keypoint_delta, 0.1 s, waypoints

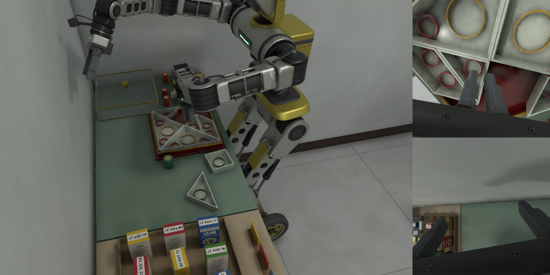R -371 595 930, -34 77 -54, -39 41 83, 110. L -73 905 1081, 10 99 -8, -83 13 54, 14. Base. Camera 1720, 0 68 73, 100 0 0

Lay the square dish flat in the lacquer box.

R500500499 L524487465497501505501499489 B500500500
